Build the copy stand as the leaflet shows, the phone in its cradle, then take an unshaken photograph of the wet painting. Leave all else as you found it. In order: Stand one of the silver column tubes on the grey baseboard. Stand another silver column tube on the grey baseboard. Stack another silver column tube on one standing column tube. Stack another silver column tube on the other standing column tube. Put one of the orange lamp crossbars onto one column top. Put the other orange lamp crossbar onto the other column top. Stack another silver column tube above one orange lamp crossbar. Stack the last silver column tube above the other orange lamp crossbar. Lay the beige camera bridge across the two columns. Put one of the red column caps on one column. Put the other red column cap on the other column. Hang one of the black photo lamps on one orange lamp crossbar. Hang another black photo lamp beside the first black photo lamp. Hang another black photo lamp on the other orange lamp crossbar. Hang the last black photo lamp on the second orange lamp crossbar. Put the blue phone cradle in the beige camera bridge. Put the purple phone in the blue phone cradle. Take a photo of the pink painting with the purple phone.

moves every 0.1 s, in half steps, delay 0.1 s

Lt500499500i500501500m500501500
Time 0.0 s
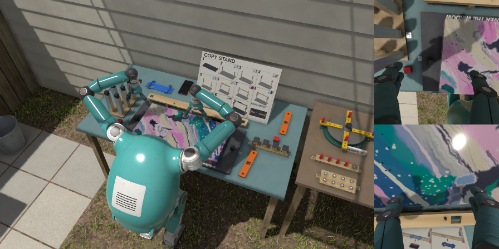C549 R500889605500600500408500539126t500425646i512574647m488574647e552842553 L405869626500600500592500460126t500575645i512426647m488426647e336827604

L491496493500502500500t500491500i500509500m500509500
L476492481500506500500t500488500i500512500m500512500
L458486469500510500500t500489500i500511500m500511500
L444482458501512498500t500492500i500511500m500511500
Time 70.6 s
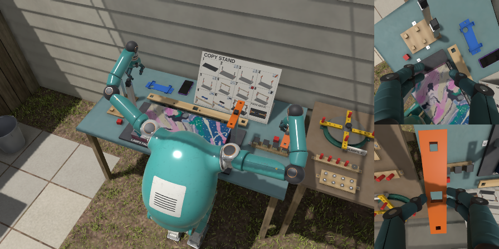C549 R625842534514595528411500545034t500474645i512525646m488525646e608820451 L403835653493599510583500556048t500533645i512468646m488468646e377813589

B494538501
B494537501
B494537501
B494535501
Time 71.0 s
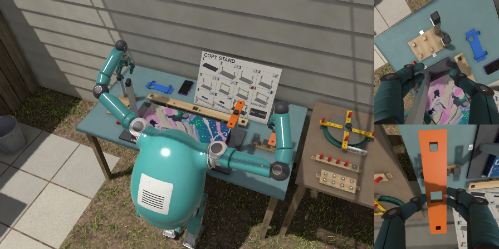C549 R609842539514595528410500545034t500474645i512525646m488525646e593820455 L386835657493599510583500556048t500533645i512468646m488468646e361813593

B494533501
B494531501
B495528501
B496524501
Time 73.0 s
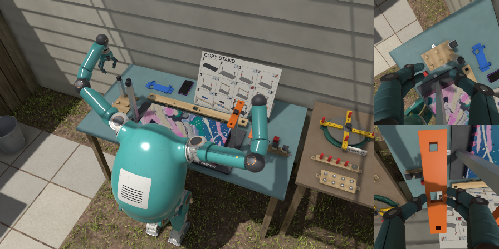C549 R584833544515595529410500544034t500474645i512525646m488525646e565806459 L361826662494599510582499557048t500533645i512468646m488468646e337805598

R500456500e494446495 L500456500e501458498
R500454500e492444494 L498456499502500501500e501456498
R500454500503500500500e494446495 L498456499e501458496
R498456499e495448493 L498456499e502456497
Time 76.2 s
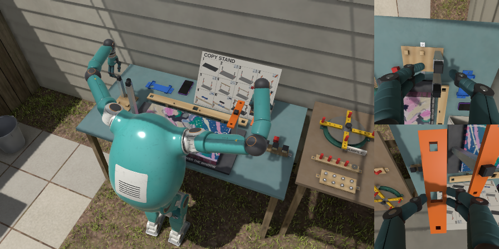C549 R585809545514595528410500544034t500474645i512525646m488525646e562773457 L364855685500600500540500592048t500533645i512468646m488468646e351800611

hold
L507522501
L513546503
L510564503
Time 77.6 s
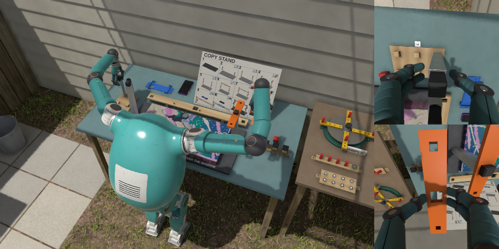C549 R585809545514595528410500544034t500474645i512525646m488525646e562773457 L366874685500600500539500592048t500533645i512469646m488468646e352808612

Lt500495500i500504500m500504500
Lt500495500i500504500m500504500
Li500504500m500504500
Lt500495500i500504500m500504500
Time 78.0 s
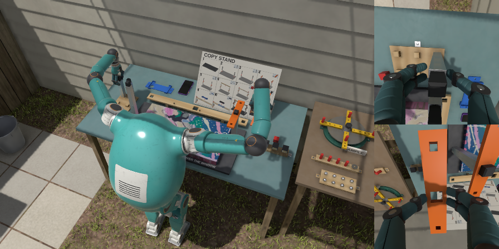C549 R585809545514595528410500544034t500474645i512525646m488525646e562773457 L366874685500600500539500592036t500526645i512474646m488474646e352808612

Lt500495500i500504500m500504500
Li500504500m500504500
Lt500501500i500504500m500504500
Lt500491497i500506498m500506498
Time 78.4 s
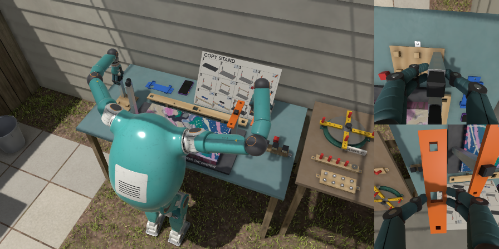C549 R585809545514595528410500544034t500474645i512525646m488525646e562773457 L366874685500600500539500592028t500522645i512477646m488477646e352808612

Lt500480492i500513496m500513496
R498500503500498500500 L500496500t500471487i500519493m500519493
R486498512499486502500 L500478500i500519493m500519493
R471498521499472502500 L500458497i500521492m500520492
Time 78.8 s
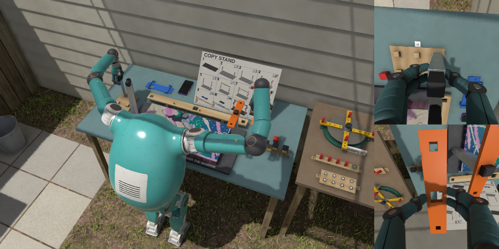C549 R584810545514595529410500544034t500474645i512525646m488525646e562773457 L366874685500600500539500592024t500520645i512479646m488479646e352808612

R457496532499464502500 L502442478502506504500m500521492
R444494540499460502500 L505432455503512505500
R438490543500466500500 L511430437504518508500e440446453
R433488544500474500500 L521434428504524508500
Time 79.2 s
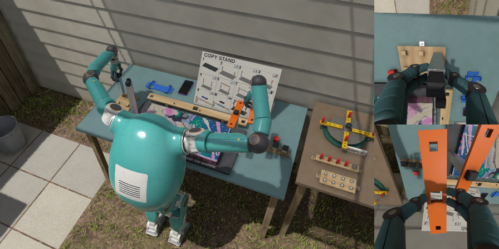C549 R575809552506595530402499521034t500474645i512525646m488525646e566776463 L366863681498600502543500590024t500520645i512479646m488479646e346802608

R422486551500484500500 L531438425503528505500
R414484557502492501500 L535438426502528504500
R410482559503502500500 L538438428502528504500
R407480557503510500500e523522620 L541438428502528504500
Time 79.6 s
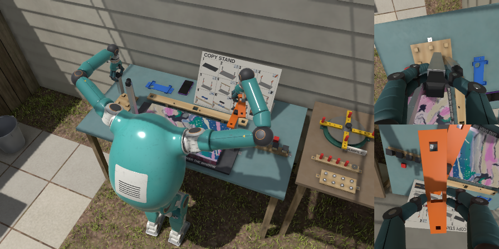C549 R561806561502595531400500508034t500474645i512525646m488525646e574782478 L371851667493600506558499582024t500520645i512479646m488479646e336792599

R406482556504516501500 L543440429502528501500
R406484556504518501500 L542442431502528501500
R415492550502518501500e484486604 L537448437500524503500
R424496545500514500500e475468580 L531454448500518503500
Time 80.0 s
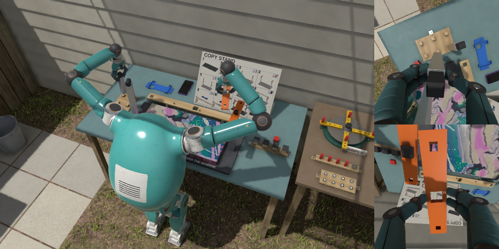C549 R539802574506594533401500517034t500474645i512525646m488525646e576785505 L380836650492599510575499566024t500520645i512479646m488479646e332787593

R432498541500508500500e473468567 L528458451502516501500
R436502539500504503500e473476560 L525456451502516501500
R446504534e476480547 L519462459500512500500
R459504526499500502500e477478536 L513470470500508500500
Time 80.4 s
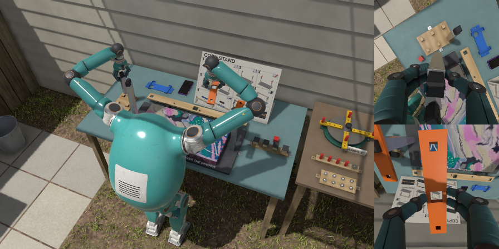C549 R524802583508594532403500524034t500474645i512525646m488525646e571779521 L386827639492599513583500556024t500520645i512479646m488479646e331784591

R476502514e489488517 L508482483500506500500
hold
hold
hold
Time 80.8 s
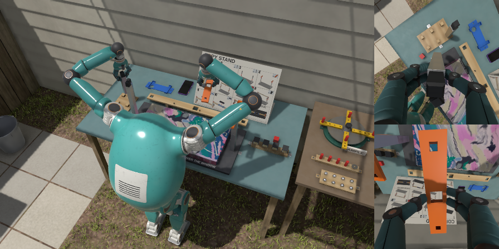C549 R518803587508595531403500525034t500474645i512525646m488525646e568776526 L388823634492599513585500552024t500520645i512479646m488479646e331783590

hold
hold
B500501501
L500500500 B501505505
B501512511
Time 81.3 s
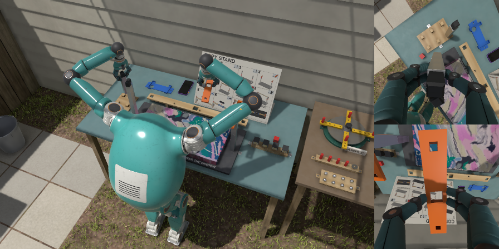C549 R518802587507595532403499524034t500474645i512525646m488525646e568776525 L388823635492599513585500552024t500520645i512479646m488479646e331783590

B502519517
B503525522
B503529526
B503532529
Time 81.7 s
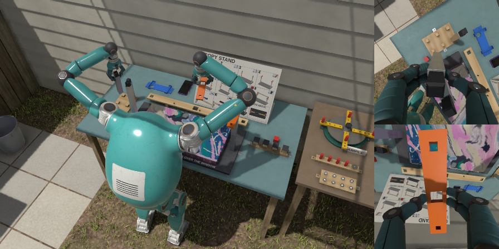C549 R510802592506595532402499521034t500474645i512525646m488525646e560776535 L378823635491599513583500555024t500520645i512479646m488479646e320783589

B503534531
B503535532
B503535532
B503534531
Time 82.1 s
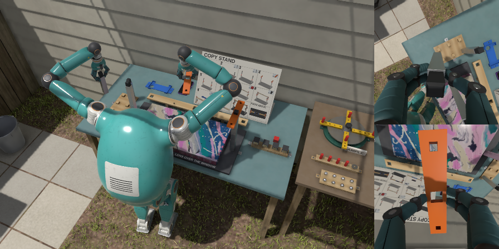C549 R486802607503595532401499511034t500474645i512525646m488525646e544776552 L351823636490599512577500563024t500520645i512479646m488479646e300783584

B503531528
B502527524
B502522520
B502516515
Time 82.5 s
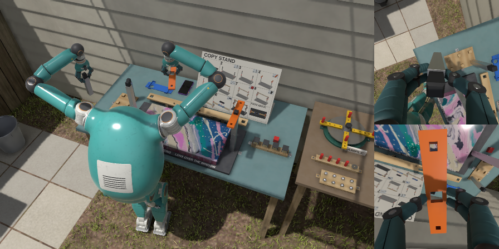C549 R467802616501595532400500503034t500474645i512525646m488525646e527776567 L330823635490599511572500569024t500520645i512479646m488479646e281783578

B501510509
hold
hold
hold
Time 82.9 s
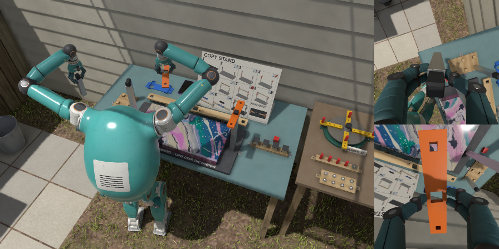C549 R457802620499595532400500499034t500474645i512525646m488525646e520776573 L319823633489599511570500572024t500520645i512479646m488479646e275783576

hold
hold
hold
hold
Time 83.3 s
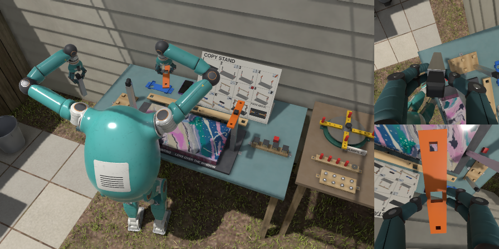C549 R457802619499595533400499499034t500474645i512525646m488525646e521776572 L320823633489599511570500572024t500520645i512479646m488479646e275783576

R497500500
R481500511496504499500
R462500519490508500500e459482536
R449500523487508500500e452472536
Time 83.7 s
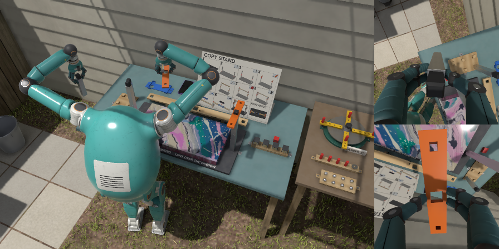C549 R457802620499595532400499500034t500474645i512525646m488525646e519776574 L320823633489599511570500572024t500520645i512479646m488479646e275783576

R443498524487508500500e442474541
R433500524487510500500e436470539
R420500524489512501500e426468539
R410502524488516503500e413478546
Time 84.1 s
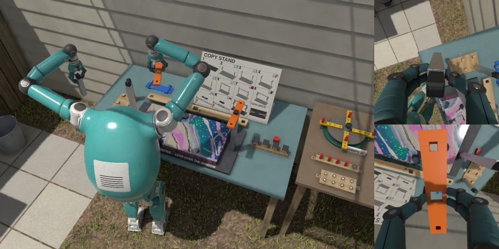C549 R443803625502598522400500507034t500474645i512525646m488525646e507770583 L320823633489599511570500572024t500520645i512479646m488479646e275783576

R403502523488518503500e405486547
R402504522488518503500e402488540
R403508520490518503500
R404510519492520504500
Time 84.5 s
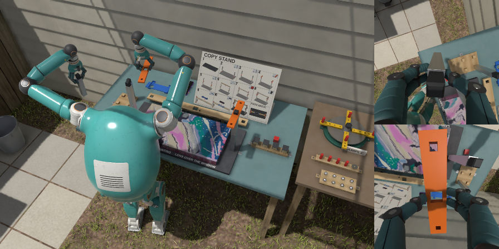C549 R423804630503599512402500520034t500474645i512525646m488525646e487766592 L319823633489599511570500572024t500520645i512479646m488479646e275783576

R410516518492520504500
R423518514493516502500
R437520509495510503500
R440526509495508503500
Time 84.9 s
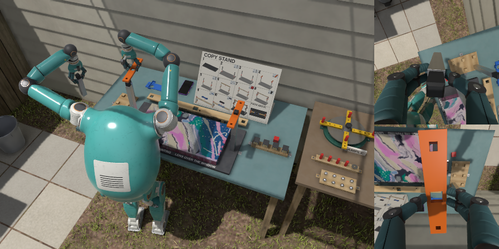C549 R404807633502600505406501533034t500474645i512525646m488525646e467767597 L319823633489599511570500572024t500520645i512479646m488479646e275783576

R438534507495508503500
R448532505496506502500
R465524503e469506501
R483512502499502502500
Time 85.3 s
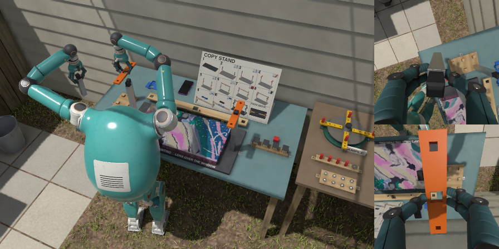C549 R392813634501600501408500538034t500474645i512525646m488525646e456772599 L319823633489599511570500572024t500520645i512479646m488479646e275783576

hold
R500500500
hold
hold
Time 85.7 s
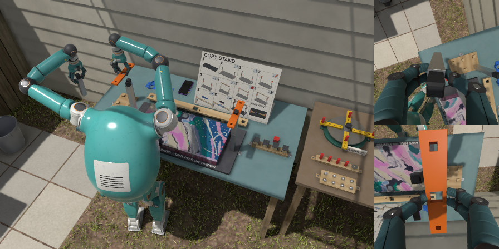C549 R389815635500600500408500539034t500474645i512525646m488525646e454772599 L320823633489599511570500572024t500520645i512479646m488479646e275783576

hold
R512500481
R522502462
R531502451502500501500
R532504449m500479494
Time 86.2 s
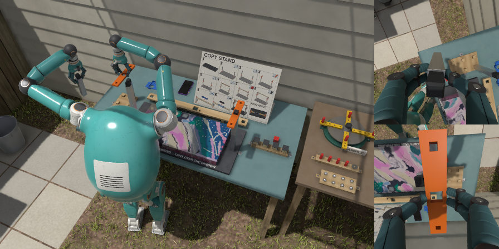C549 R392815631500600500408500539034t500474645i512525646m488525646e458771599 L319823633489599511570500572024t500520645i512479646m488479646e275783576

R524510463
R510516480
R502522494
R500522500500500500500
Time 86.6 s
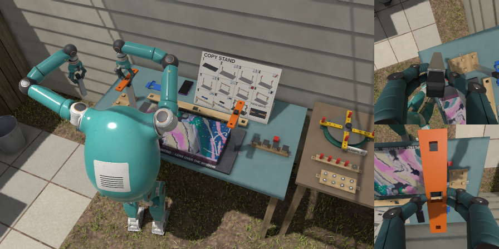C549 R397817623499600501408499539034t500474645i512525646m488525647e467771599 L320823633489599511570500572024t500520645i512479646m488479646e275783576

R500514500
hold
hold
R500512500
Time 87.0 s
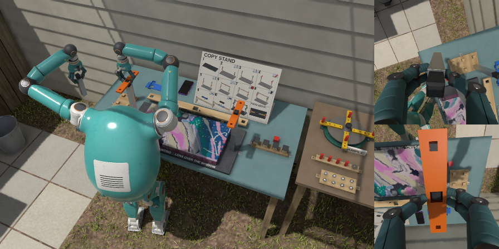C549 R397820623499600501408499539034t500474645i512525646m488525647e468773600 L320823633489599511570500572024t500520645i512479646m488479646e275783576

R502526501
R502532501
R500526500e503506502
R498514499
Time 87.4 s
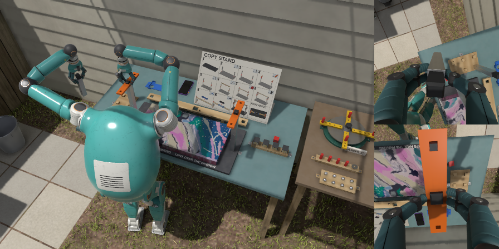C549 R397824623499600501408499539034t500474645i512525646m488525647e468775601 L320823633489599511570500572024t500520645i512479646m488479646e275783576

R500504500
hold
hold
Rt500520493i500483494m500484495
Rt500507499i500494499m500494499
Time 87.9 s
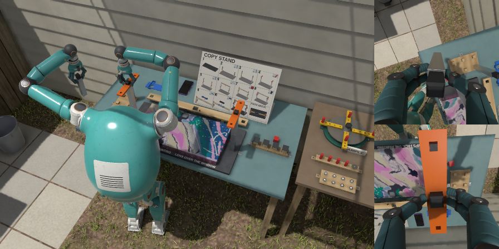C549 R397826623499600501408499539034t500474645i512525646m488525647e468775601 L320823633489599511570500572024t500520645i512479646m488479646e275784576

Rt500499500i500501500m500501500
Rt500498500i500502500m500502500
Rt500497500i500503500m500503500
Rt500496500i500504500m500504500
Rt500488500i500511500m500511500
Rt500491500
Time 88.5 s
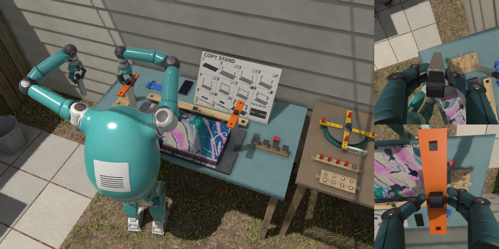C549 R397827623499600501408499539040t500471645i512528646m488528647e468775601 L320823633489599511570500572024t500520645i512479646m488479646e275784576

hold
hold
hold
hold
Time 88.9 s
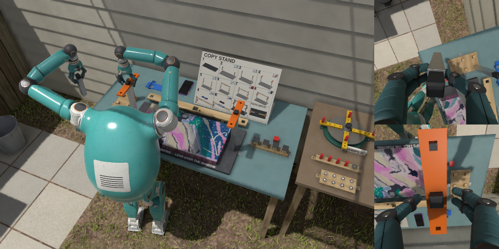C549 R397827623499600501408499539059t500461645i512538646m488538647e468775601 L320823633489599511570500572024t500520645i512479646m488479646e275784576

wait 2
R500496500 L504498498500502500500
R501478498 L521488493498510499500
R504458495 L543476488495518496500
R510440490501500498500 L566462481494530495500t500475489
R521434486500502497500 L579452473494538495500
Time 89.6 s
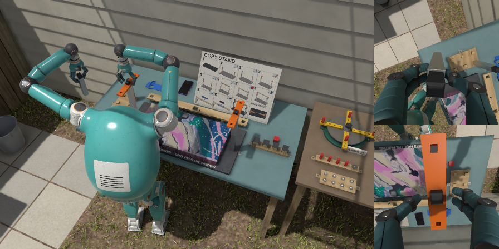C549 R397822623499600501408499539059t500461645i512538646m488538647e468773600 L324820632491599510574500567024t500520645i512479646m488479646e276783578

R536444480 L586442468495544496500
R554462476501502498500e549476480 L584440467495546496500e542480551
R575480472e573484476 L575444472496542499500e542468541
R590494469501500498500e589496474 L564448477496536499500e541462529
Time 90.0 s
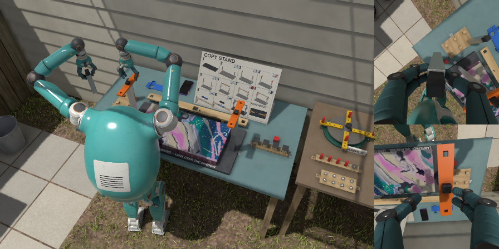C549 R404811619501600502408500540059t500461645i512538646m488538647e474768596 L341809626497600508591500541024t500520645i512479646m488479646e283781589

R600506469501502498500e597508470 L563450481496536499500e543456523
R600510469e598510463 L568446485496540499500e549444518
R600514469501502498500 L578442485496542499500e559438518
R602516471501502498500 L586440484494544498500e569434516
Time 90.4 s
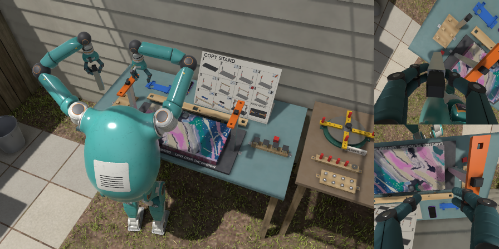C549 R422811613501600504409500541059t500461645i512538646m488538647e494768590 L354800622499600506598500517024t500520645i512479646m488479646e293771594

R601518472501502498500 L593444482493546499500e579440519
R601516472501502498500 L596450481494544501500e585444518
R601514472502504497500 L597460477497538500500e584450513
R601512472502504497500 L592466473497534500500e578462510
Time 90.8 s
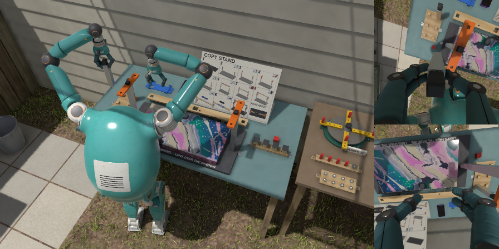C549 R447814606502600505409500542059t500461645i512538646m488538647e514772577 L375786618500600501598500480024t500520645i512479646m488479646e310758598

R602512471501504498500 L571478477498526499500e563478511
R598506473501504498500 L549484483500516500500
R585506475501504498500 L523494490500508500500
R573506481502502497500
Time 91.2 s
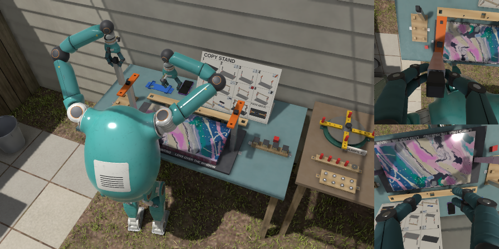C549 R468817600503600507411500545060t500461645i512538646m488538647e529776559 L391781613500600500592500462024t500520645i512479646m488479646e324752600

R570506482502502497500
R570506482
R561506484501502498500
R545504487
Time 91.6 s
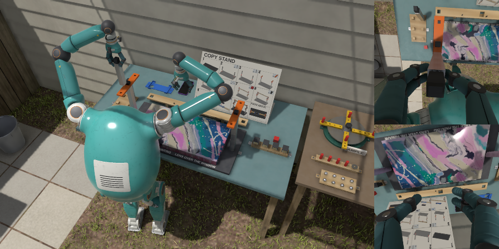C549 R484818596504600508411500547060t500461645i512538646m488538647e536779543 L392781613500600500592500460024t500520645i512479646m488479646e324752600

R523502493500502500500
hold
hold
hold
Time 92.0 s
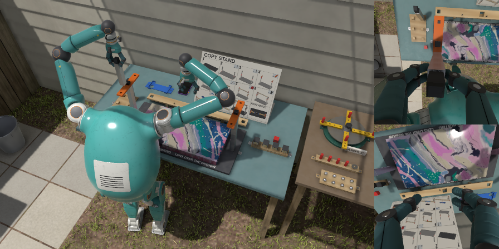C549 R490819595504600509412500548060t500461645i512538646m488538647e537780537 L392781612500600500592500461024t500520645i512479646m488479646e324752600

hold
L510500516
L518502535502500501500
L524506544
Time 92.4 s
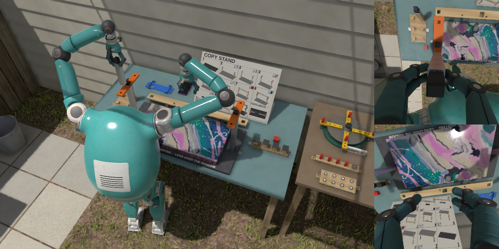C549 R490819594505600509412500548060t500461645i512538646m488538647e537780537 L392781614500600500592500461024t500520645i512479646m488479646e325752601

L522508543500498503500
L513512528
L506518512502500501500
L502522501
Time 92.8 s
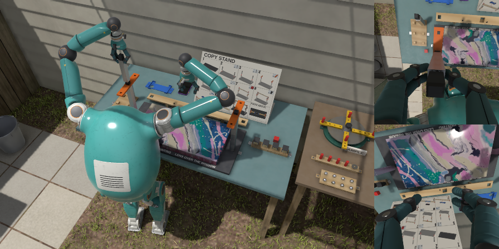C549 R490819595505600508412500548060t500461645i512538646m488538647e537780537 L397783622498600500592502462024t500520645i512479646m488479646e331754604

L500520500
L500512500
hold
hold
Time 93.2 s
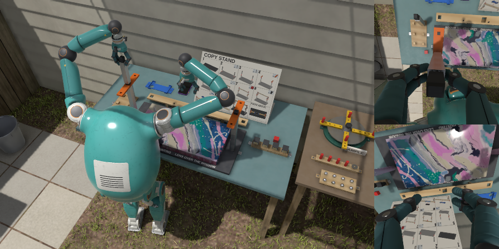C549 R490819595505600509412500548060t500461645i512538646m488538647e537780537 L397787622498600501592502461024t500520645i512479646m488479646e330755605

hold
L500514500
L500526500
L499520502
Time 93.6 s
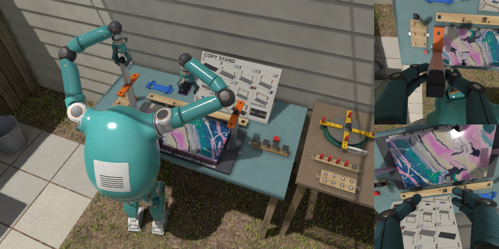C549 R490819595505600509412500548060t500461645i512538646m488538647e537780537 L397789622498600501592502461024t500520645i512479646m488479646e330755605

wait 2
L500504500t500481493i500517494m500516494
Lt500493498i500506498m500506498
Lt500501500i500499500m500499500
Lt500502500i500498500m500498500
Lt500503500i500497500m500497500
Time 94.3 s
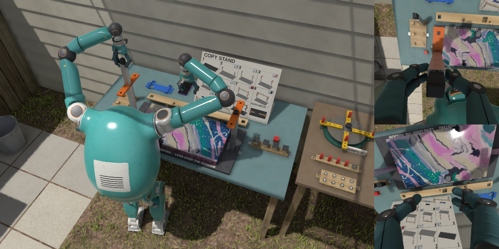C549 R490819595505600509412500548060t500461645i512538646m488538647e537780537 L397790622498600501592502461026t500521645i512478646m488478646e329756606

Lt500504500i500496500m500496500
Lt500511500i500491500m500491500
Lt500509500
hold
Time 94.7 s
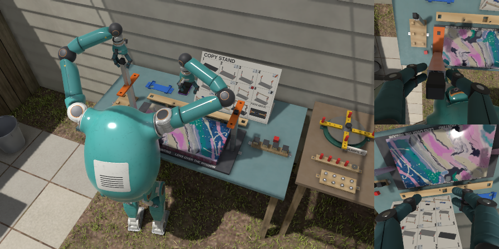C549 R490819595505600509412500548060t500461645i512538646m488538647e537780537 L397790622498600501592502461040t500529645i512472646m488472646e329757606

hold
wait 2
L500498500
hold
L500496500
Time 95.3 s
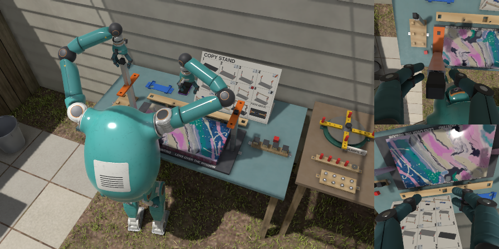C549 R490819595505600509412500548060t500461645i512538646m488538647e537780537 L397790622498600501592502461048t500533645i512468646m488468646e329757606

L500478500e505486491
L501456498
L501434498
L502426504
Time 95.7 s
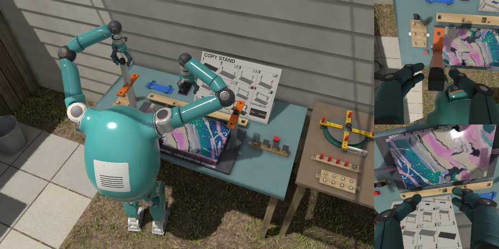C549 R490818595505600509412500548060t500461645i512538646m488538647e537780537 L397785622498600501592502461048t500533645i512468646m488468646e330754604

L501436524498500499500e530472481
L500458546497500498500e531478486
L500490561497498498500e526498500
L497522569501496498500
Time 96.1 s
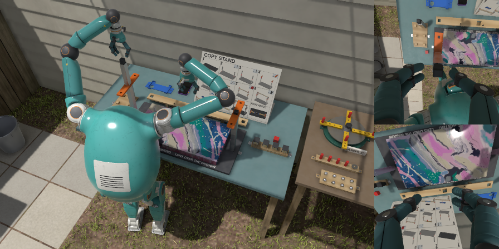C549 R490819595505600508412500548060t500461645i512538646m488538647e537780537 L397773626499600500592501461048t500533645i512468646m488468646e337749601

L492552572503494500500e501522518
L487568571e492522517
L482578565503498500500e484528520
L482582559e479536524
